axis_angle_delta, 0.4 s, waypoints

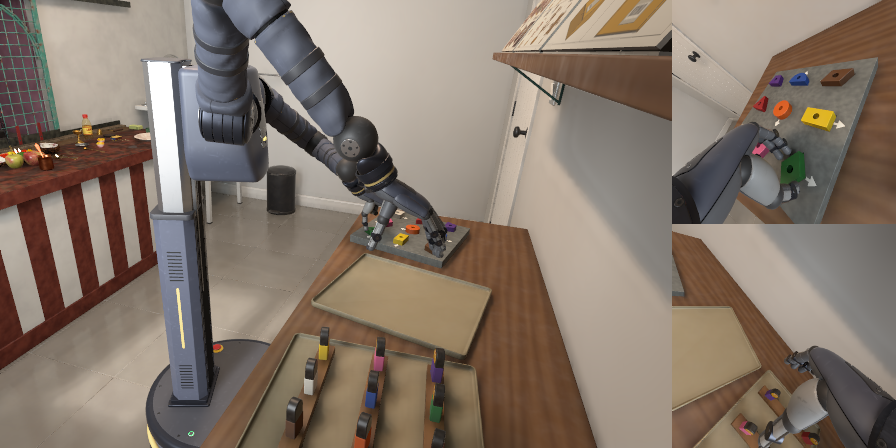R 421 -451 262, 0 0 -100, 100 0 0, 96, tips 15 -12 123, 21 106 124, 4 106 125, -13 107 122, -28 104 102. L 468 139 51, 0 0 -100, -92 -38 0, 39, tips 15 -19 124, 24 -73 126, 6 -73 125, -10 -42 56, -22 -41 51. Base. Camera 237 -1157 597, 7 92 -39, 100 -6 5

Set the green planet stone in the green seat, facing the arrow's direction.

right position: 0.0 0.0 0.0
left position: 0.1 0.1 7.0; gripper: 5.2; thumb: 0.0 0.5 0.0; index: 0.0 -0.7 0.0; middle: 0.0 -0.7 0.0; ring: 0.1 0.3 0.6; little: 0.1 0.2 0.7
